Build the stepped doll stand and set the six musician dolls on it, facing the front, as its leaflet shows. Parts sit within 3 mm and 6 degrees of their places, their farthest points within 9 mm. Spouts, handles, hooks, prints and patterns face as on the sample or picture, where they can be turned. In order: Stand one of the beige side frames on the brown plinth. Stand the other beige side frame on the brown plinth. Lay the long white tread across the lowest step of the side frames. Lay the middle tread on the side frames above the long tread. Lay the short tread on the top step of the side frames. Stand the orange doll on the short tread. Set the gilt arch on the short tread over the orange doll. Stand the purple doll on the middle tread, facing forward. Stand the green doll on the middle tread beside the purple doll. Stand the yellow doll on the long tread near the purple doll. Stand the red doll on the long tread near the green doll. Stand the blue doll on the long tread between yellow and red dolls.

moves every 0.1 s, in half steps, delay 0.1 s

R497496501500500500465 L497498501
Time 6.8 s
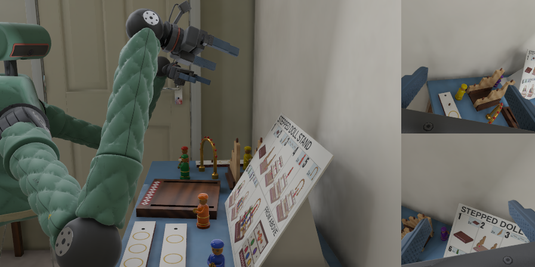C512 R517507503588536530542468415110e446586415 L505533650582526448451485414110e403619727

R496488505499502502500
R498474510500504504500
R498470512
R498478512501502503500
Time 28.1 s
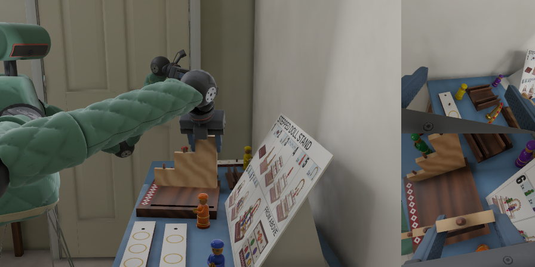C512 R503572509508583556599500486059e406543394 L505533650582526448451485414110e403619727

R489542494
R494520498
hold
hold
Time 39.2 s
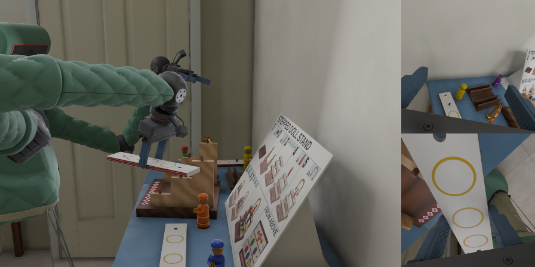C512 R466576507473594521437500422054e399510400 L505533650582526448451485414110e403619727

R502500539501538498500
R502502539500538500500
R505506538500536500500
R506508536500538500500
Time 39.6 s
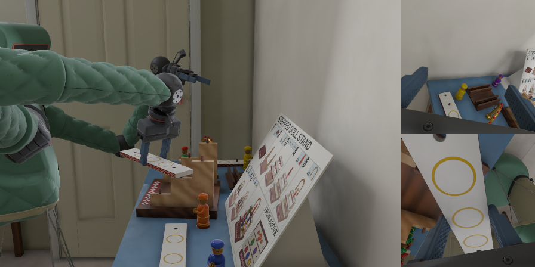C512 R467577515481594528418500443054e400506402 L505533650582526448451485414110e403619727

R504508536501538498500e521492508
R504508536501538498500e522490510
R504508536501536498500
R504510536500538500500
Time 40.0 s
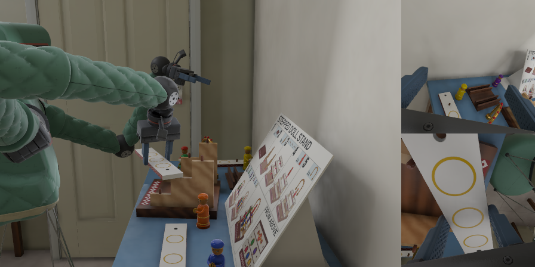C512 R469580524491594532404501471054e403502405 L505533650582526448451485414110e403619727

R504510536502538501500
R504510536500538500500
R504510536501536498500
R510520531501534498500
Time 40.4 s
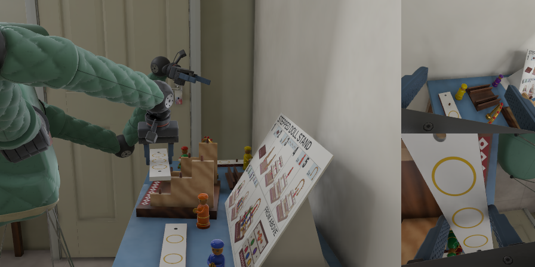C512 R470583531499594533400501495054e406493410 L505533650582526448451485414110e404619727

R514532526500530500500
R515536516500518500500
R513532505500508500500
R506516500
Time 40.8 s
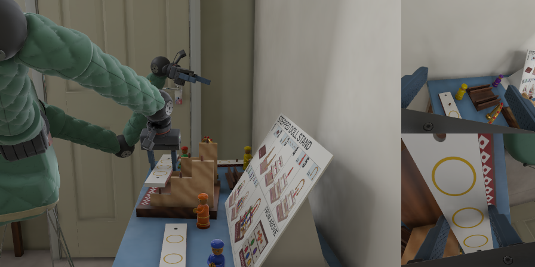C512 R474590534504594533401500510054e413488416 L505534650582526448451485414110e404619727

hold
R496494499501500498500
hold
R497496501
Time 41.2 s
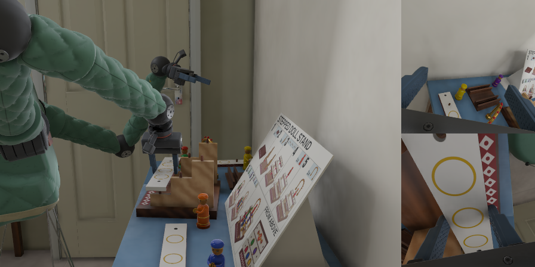C512 R474591534504594534401501510054e413488416 L504533650582526448451485414110e404619727

hold
R500500500
R501504498
R501506498
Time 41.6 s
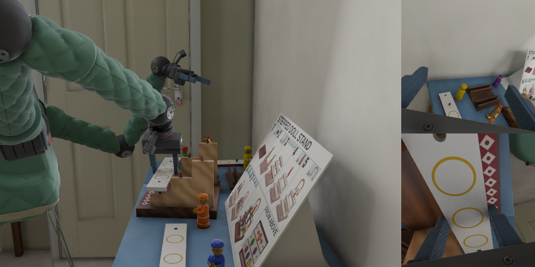C512 R474592534504594534401501510054e413488416 L505533650582526448451485414110e404619727

R498506499e521514501
R497506501499500502500
R497508501
R498506499
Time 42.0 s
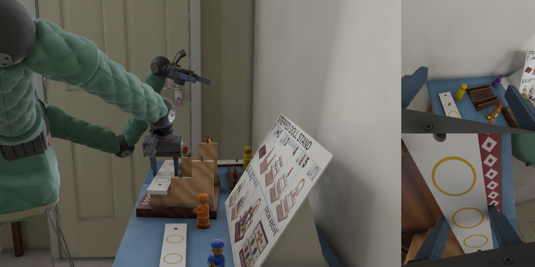C512 R475594534503594534401500510054e415490416 L505533650582526448451485414110e404619727

R498506499
R498506499
R498508499
R497508501
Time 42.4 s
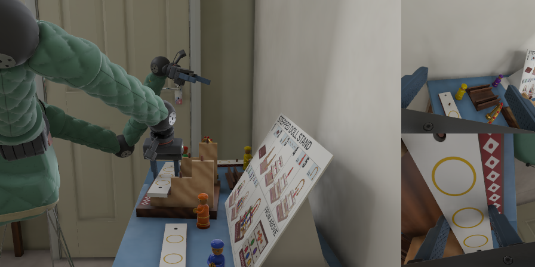C512 R475596534504594534401500510054e417490416 L504533650582526448451485414110e404619727

R497508501
R497508501
R497508501
hold
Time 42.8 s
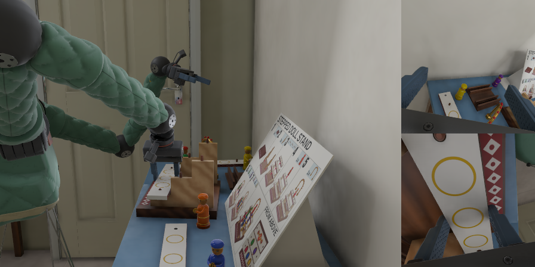C512 R475597534504594534401500511054e417490416 L504533650582526448451485414110e404619727

hold
R497502501
R497500501500500500513
hold
hold
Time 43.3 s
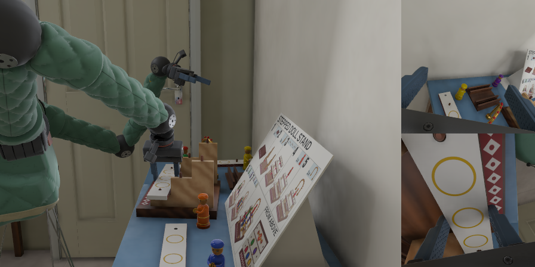C512 R475598534504594534401500511067e417490416 L505533650582526448451485414110e404619727

hold
hold
hold
hold
R497482497
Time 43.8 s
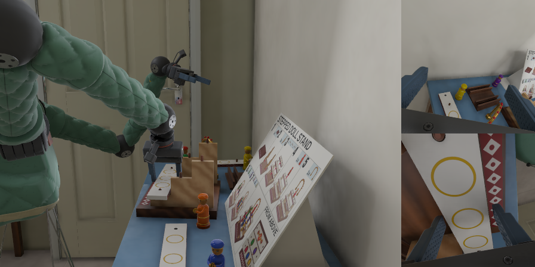C512 R474598534504594534401500511067e417490416 L505533650582526448451485414110e404619727

R497466492
R497442486498500499500
R497428475494498500513
R501420453485498501500
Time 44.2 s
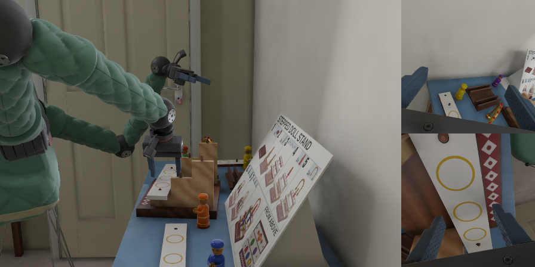C512 R474589532504594533401500511067e409488414 L505533650582526448451485414110e404619727

R505424431478498502500
R508430416473496503500e450462513
R509440407469496503500e457460518
R511448402467496503500
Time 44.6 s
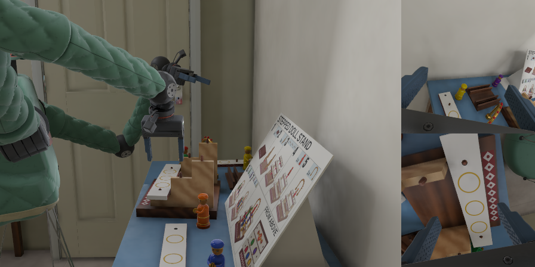C512 R476574517502598518400500508080e395480416 L504533650582526448451485414110e404619727

R512456395467496503500
R511476393467496503500
R512494389465496502500
R512520395465496502500e512492507
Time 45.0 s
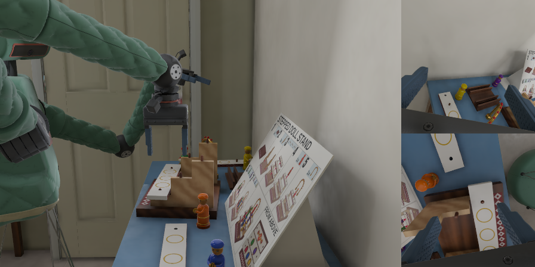C512 R479568495500600495400500505080e386471421 L504533650582526448451485414110e404619727

R511542402465496502500e531518490
R510564410465496502500e547508501
R509574420466496500500e559490520
R506580432466496500500e572486525
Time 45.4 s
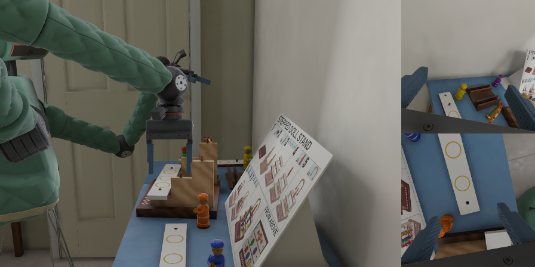C512 R482578475499596471400500502080e391472421 L505533649582526448451485414110e404619727

R504584439468498501500
R505582446470498499500
R505570453475496499500
R501552464481496499500
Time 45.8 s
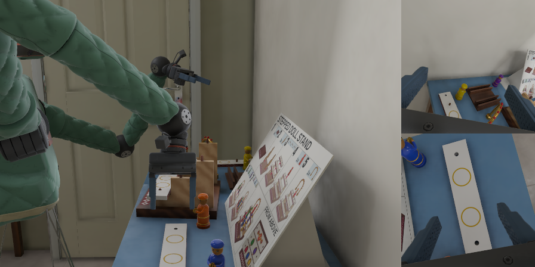C512 R484595462500587451400500501080e406472426 L505533650582526448451485414110e404619727

R498532476487498500500
R497514490
R498502499496500499500
R497496501498500499500
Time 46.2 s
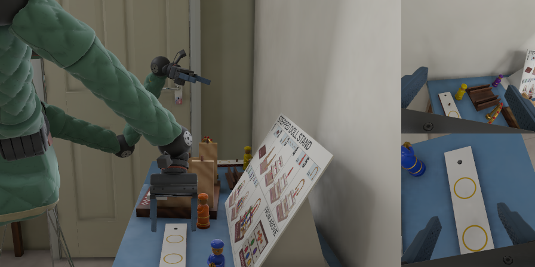C512 R484602458501583444400500499080e411473426 L504533650582526448451485414110e403619727

hold
R498500499
R499508497
R497518492
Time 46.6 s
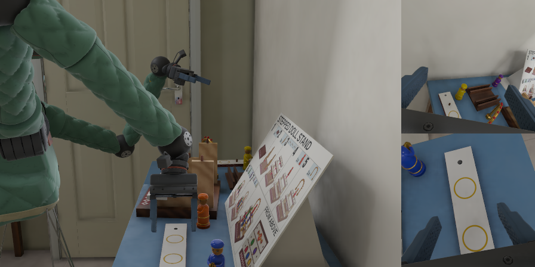C512 R484602458501583444400500499080e411473426 L505533650582526448451485414110e403619727

R496530488
R497540484
R497536486e533526493
R497524490
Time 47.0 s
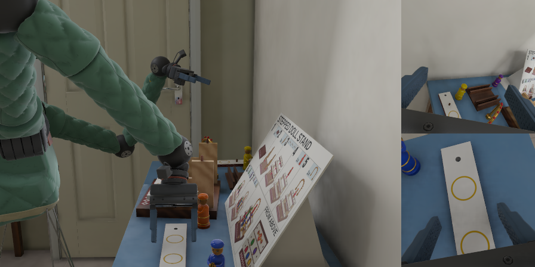C512 R484610455500583444400500499080e415477424 L505533650582526448451485414110e404619727

R498510495
hold
hold
R497496501500500500464
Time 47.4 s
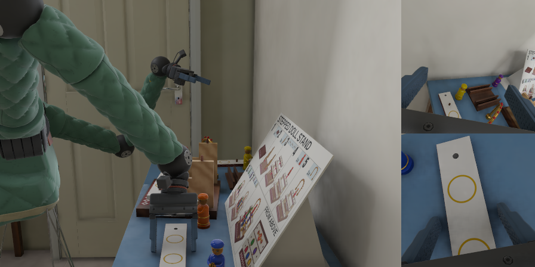C512 R484612454500583444400500499080e416478424 L505533650582526448451485414110e403619727

hold
hold
hold
hold
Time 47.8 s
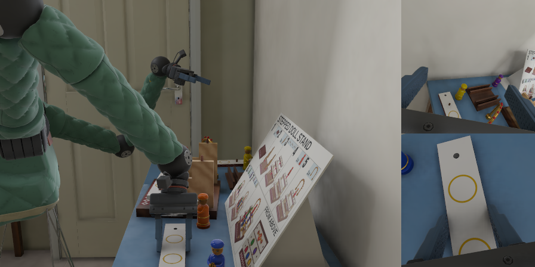C512 R484612454500583444400500499054e416478424 L505533650582526448451485414110e403619727

hold
R498488499
R498476499
R497464501
R497460503
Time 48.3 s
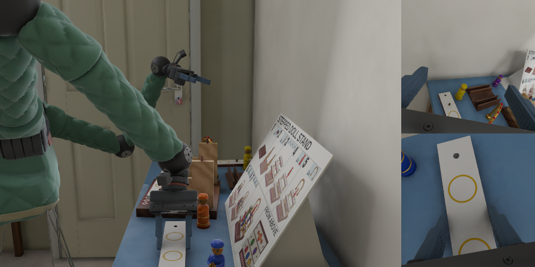C512 R484608454500583444400500499054e413476425 L505533650582526448451485414110e403619727

R497466501
hold
hold
R499496502
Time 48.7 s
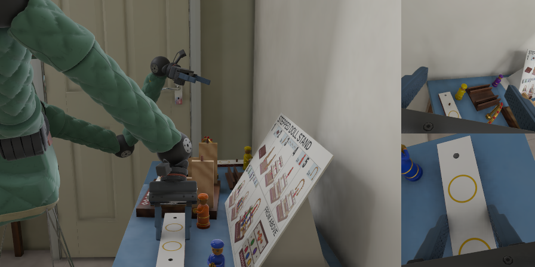C512 R484605454500583444400500499054e411474425 L505533650582526448451485414110e403619727

hold
R499488504
R496476509
R497454518e497484514
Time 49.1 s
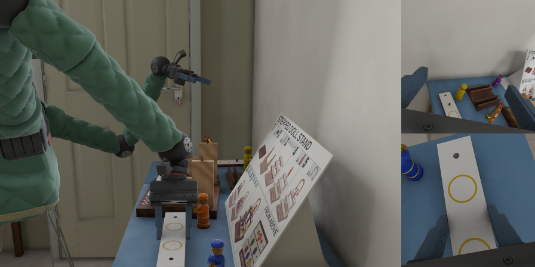C512 R484603455500583444400500499054e410473426 L505533650582526448451485414110e403619727

R498432529500502500500e490474520
R499414538e479494499
R499402542500502500500e475512482
R499400542500504500500e479502494
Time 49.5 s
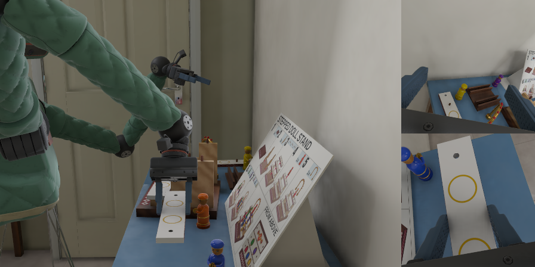C512 R484587462500583444400500501054e403470426 L505533650582526448451485414110e403619727

R499398542e488486510
R501400549500504500500e498508493
R501400554e509510493
R499412559500504500500e520488516
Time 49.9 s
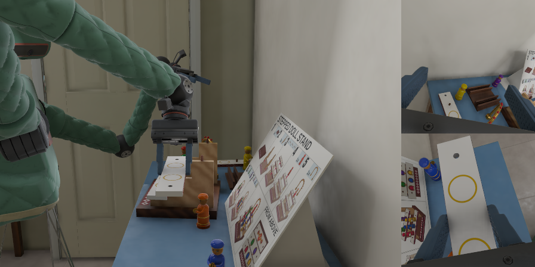C512 R484566472498583444400500503054e398470425 L505533650582526448451485414110e403619727

R498420572
R499440587499504502500
R501462599
R503486606500504500500e577468568
